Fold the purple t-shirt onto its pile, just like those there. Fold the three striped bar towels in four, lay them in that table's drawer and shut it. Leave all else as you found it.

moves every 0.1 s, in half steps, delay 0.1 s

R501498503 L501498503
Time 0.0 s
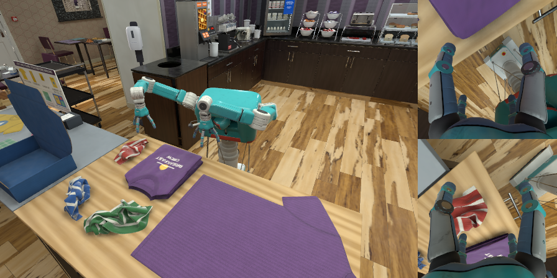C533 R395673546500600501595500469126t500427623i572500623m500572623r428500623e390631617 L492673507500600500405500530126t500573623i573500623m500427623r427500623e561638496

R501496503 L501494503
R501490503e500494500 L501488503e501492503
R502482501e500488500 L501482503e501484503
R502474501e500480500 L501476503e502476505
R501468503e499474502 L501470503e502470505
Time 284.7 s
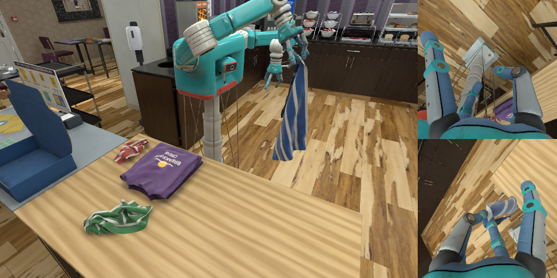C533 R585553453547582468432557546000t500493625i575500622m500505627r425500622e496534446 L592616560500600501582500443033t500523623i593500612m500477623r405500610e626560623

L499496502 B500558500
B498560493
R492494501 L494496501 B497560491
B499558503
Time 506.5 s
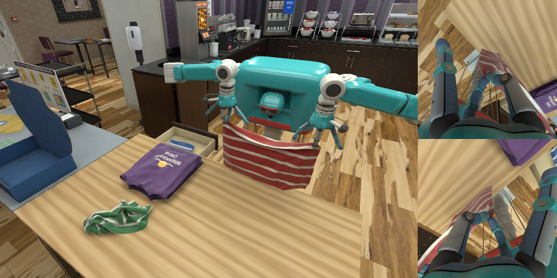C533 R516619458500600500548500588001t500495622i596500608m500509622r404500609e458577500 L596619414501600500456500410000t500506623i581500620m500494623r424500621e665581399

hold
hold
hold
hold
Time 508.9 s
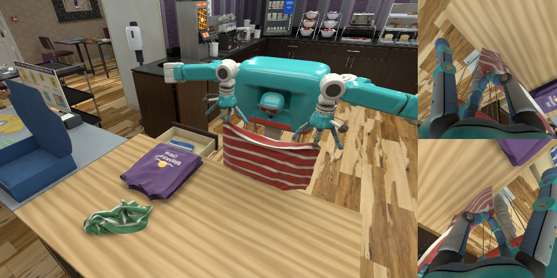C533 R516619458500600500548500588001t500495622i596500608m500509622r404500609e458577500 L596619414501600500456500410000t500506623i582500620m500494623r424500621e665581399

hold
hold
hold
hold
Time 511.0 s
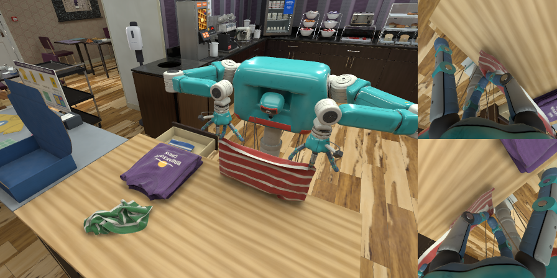C533 R509636450500600500548500587001t500495622i596500608m500509622r404500609e458588500 L592637403500600500455500411000t500506623i583500619m500494623r424500621e663590398

R478512462 L478510459
R480516463 L478514462
R481520465 L480520466
R480522466 L481524467
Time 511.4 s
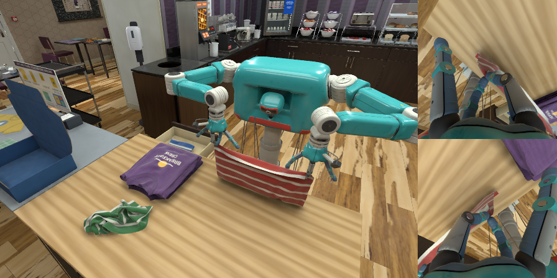C533 R505639441500600500548500587001t500495622i596500608m500509622r404500609e460590497 L587640394500600500455500411000t500506623i583500619m500494623r424500621e658593397

R481526467 L482526466
R482528466 L482526466
R482528466 L481528467i502500499
R482526469 L481528467
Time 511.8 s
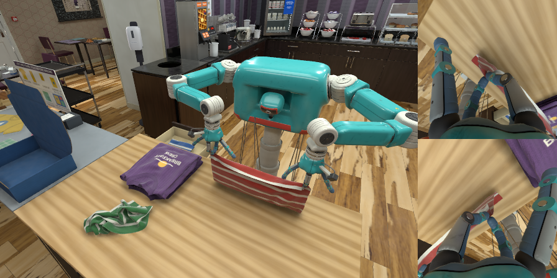C533 R500646433500600500548500588001t500495622i596500608m500509622r404500609e462593494 L583647386500600500455500411000t500506623i583500619m500494623r424500621e653597396

R482526469 L483528468
R483528468 L482526469
R483528468 L482528469
R482528469 L482528469
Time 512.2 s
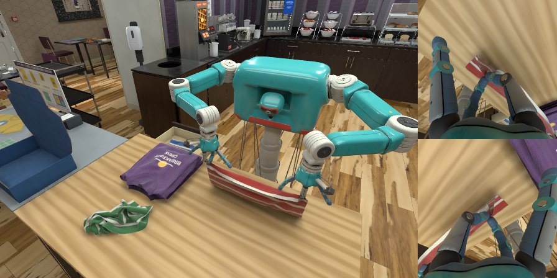C533 R496652426500600500548500588001t500495622i596500608m500509622r404500609e466597490 L578653378500600500455500411000t500506623i584500618m500494623r424500621e648600396

R482528469 L483528468
R484528470 L483526468
R483526468 L482526469
R482526469 L482526469
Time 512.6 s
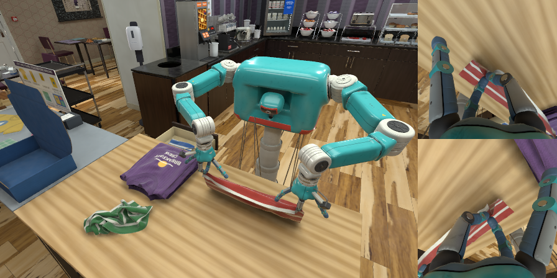C533 R492659418500600500548500588001t500495622i596500608m500509622r404500609e470600486 L574660371500600500455500411000t500506623i585500618m500494623r424500621e641603396

R483524471 L483524471
R486522473 L485520474
R491514480 L490514478
R492508486 L494508485
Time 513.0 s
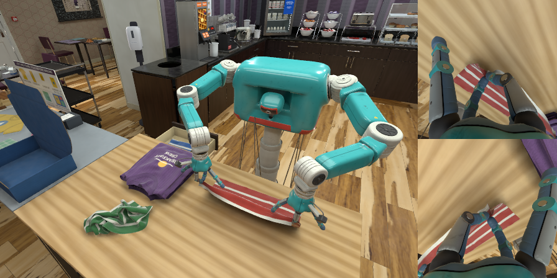C533 R489665412500600500548500588001t500495622i596500608m500509622r404500609e476602482 L571666365500600500455500411000t500506623i585500618m500494623r424500621e635605397

L497502495
R500498500
hold
R501498502
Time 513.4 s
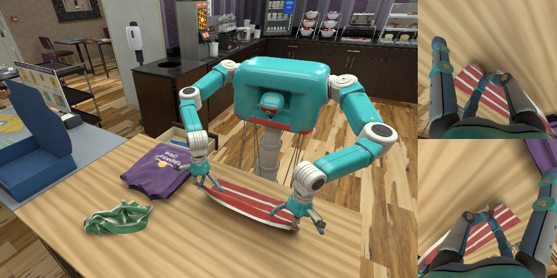C533 R488666410500600500548500588001t500495622i596500608m500509622r404500609e477602481 L570667363500600500455500411000t500506623i585500618m500494623r424500621e634606397

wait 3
L501498502
hold
R503496505 L502498503
R507496512498500501500 L507496512498500501500
R511498523495500503500 L513496522495500503500
R516500535493500504500 L518498534493500504500
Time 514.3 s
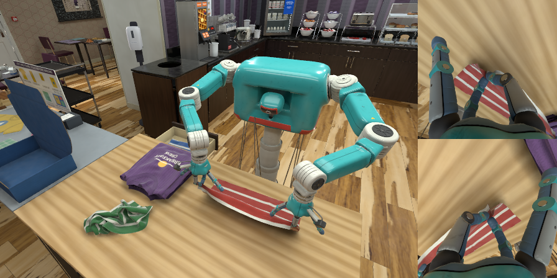C533 R489666412499600499548502588001t500495622i596500608m500509622r404500609e474603484 L571667365499600499455499411000t500506623i585500618m500494623r424500621e637606397

R519500540493500504500 L522500541493500504500
R521502539493500504500 L523500540493500504500
R521506536493500504500 L522504538493500504500
R521512536491500505500 L520510537491500505500
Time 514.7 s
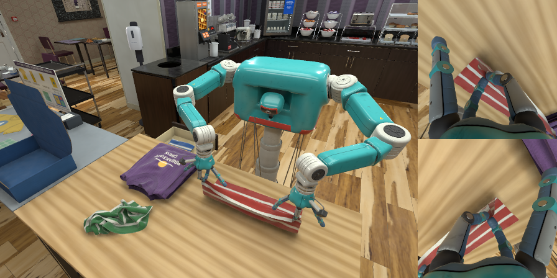C533 R493667420496600493548508587001t500495622i596500608m500509622r404500609e467603490 L575667372496600493455492411000t500506623i585500618m500494623r424500621e647606397

R519516535491500505500 L520516537491500505500
R519520535493500504500 L520520534493500504500
R519522535493500504500 L519524533493500504500
R518522534491500505500 L518524534493500504500
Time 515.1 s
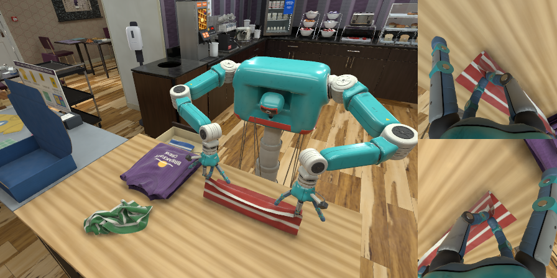C533 R497671427493599487548515587001t500495622i596500608m500509622r404500609e463606495 L579672380493599487456485412000t500506623i585500618m500494623r424500621e654609398

R518522531491500505500 L518522534491500505500
R518524531493502504500 L519524533491500505500
R517526532493502504500 L518524531491500505500
R516526530491500505500 L517526529493500504500
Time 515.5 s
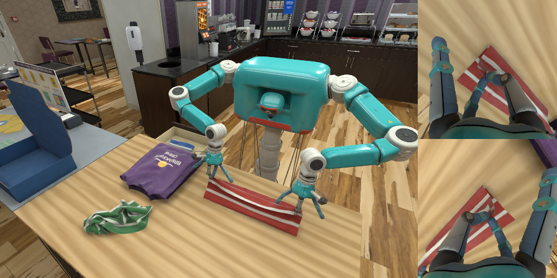C533 R500677434489598482548521585001t500495622i596500608m500509622r404500609e461609499 L583678386489598481456478413000t500506623i585500618m500494623r424500621e660612400

R517528529491498505500 L516528530493500504500
R516528528491500505500 L515528529491500505500
R514530527491500505500 L515530526491500505500
R512532525491500505500 L515532526491500505500
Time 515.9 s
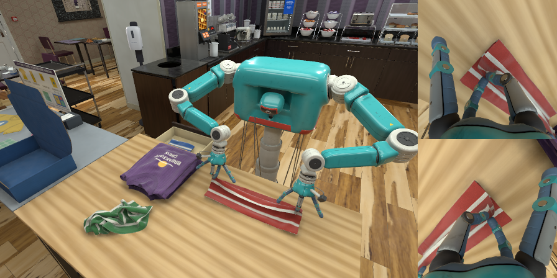C533 R504683439486596475546529584001t500495622i596500608m500509622r404500609e461614502 L586684392486596475457472414000t500506623i585500618m500494623r424500621e664617402

R513534522493500504500 L511532523491500505500
R511532519495500503500 L509530520
R508528514497500502500 L508524514497500502500e504512507
R503522510 L505518509
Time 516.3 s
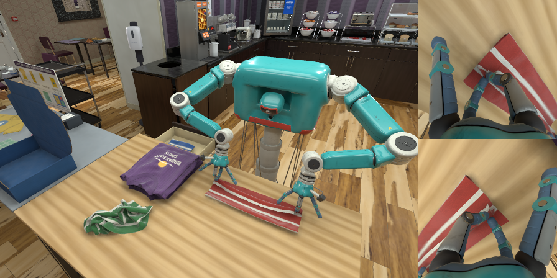C533 R506691444483594471545534582001t500495622i596500608m500509622r404500609e462620504 L588692397484594471458467416000t500506623i585500618m500494623r424500621e666621405

R501514506 L503510505
L502504503
hold
R500498500
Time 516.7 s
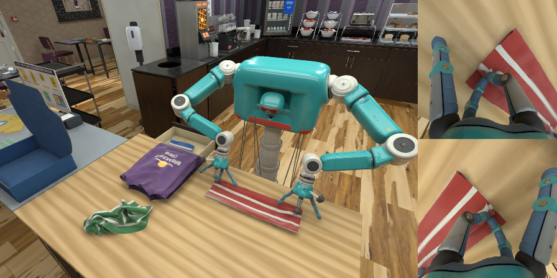C533 R506694445483594470545534582001t500495622i596500608m500509622r404500609e462621504 L589694397483594470458466416000t500506623i585500618m500494623r424500621e666622405

hold
Rt500489501m500507501 Lt500477483m500532472
Rt500481501m500514501 Lt500488490i504500497m500521484r493500497
Rt500481501m500515501 L500496500t500504498m500500496r488500494
R500496500t500492501m500508501 L499496498t500513500i509500493m500487500r485500491
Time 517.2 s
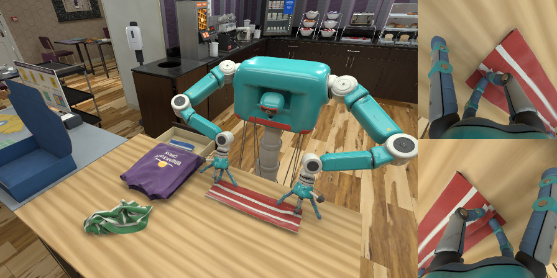C533 R506694445483594470545534582026t500479623i596500608m500518623r404500609e462621504 L589694397483594470458466416000t500507622i587500616m500494622r418500619e666622405

R500494500t500501500m500502500 L499496498t500514501i509500492m500485501r486500490
R499494498m500499500 Li507500494r492500494
Rt500502500 L498496501499500498500t500504501m500494501r494500495
R500496500 L497494499
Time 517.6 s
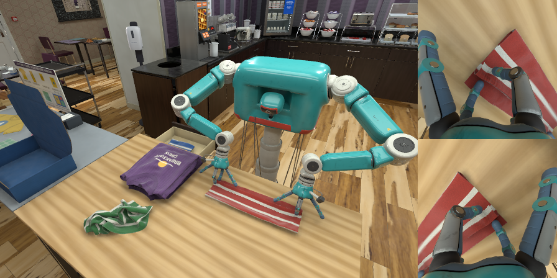C533 R506694444483594470545534582027t500480623i596500608m500520623r404500609e462621504 L588694397484594470458466416027t500521623i595500609m500480623r405500610e666622405

R500496500499500498500 Li501500499
hold
hold
hold
R504496507 L504498507502500499500
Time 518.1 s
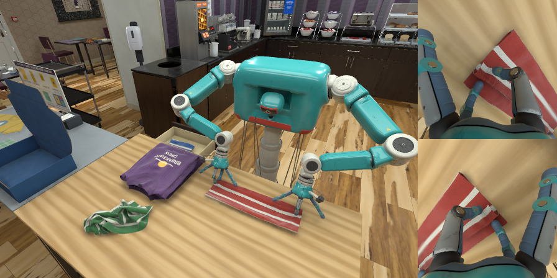C533 R506693444484594470546534582027t500480623i596500608m500520623r404500609e462621505 L588693397484594470458466416027t500520624i596500609m500480623r404500609e665622405

R508496514503500501500 L510496513
R512498521 L514496520504500500500
R515498526503500498500 L517498525506500499500
R515496529505500497500e497496502 L516496528505500497500
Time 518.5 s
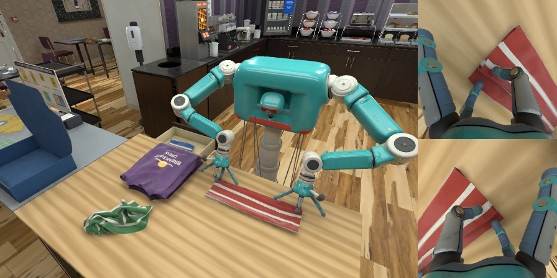C533 R508693448484595472546532583027t500480623i596500608m500520623r404500609e462621505 L591693400485595473457469415027t500520624i596500608m500480623r404500609e667621405

R515492529507500496500 L516494528507500496500
R515488526507498496500 L516490528507500496500
R514488524507500496500 L517486525507500496500
R512484521508498498500 L513484518507500496500
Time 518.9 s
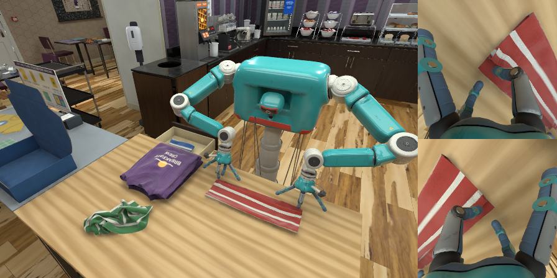C533 R511692454487596477546527585027t500480623i596500608m500520623r404500609e461620506 L594692406488597477457474414027t500520624i596500608m500480623r404500609e669621406

R509482516508496498500 L511482510507500496500
R508478509507496496500 L511478507507500496500
R508474509507496496500 L511476507507500496500
R508470509508496498500 L510472506507500496500
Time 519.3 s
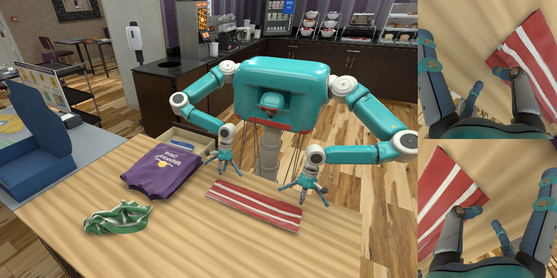C533 R513688456490598482544521587027t500480623i596500608m500520623r404500609e460618505 L597688408490598482456480412027t500520624i596500608m500480623r404500609e671618405

R507468508506496499500 L508468502505500497500
R505468504505496497500 L509466499505500497500e505472492
R504468502505496497500 L507468500505500497500e505472492
R504474502 L506474499503500498500
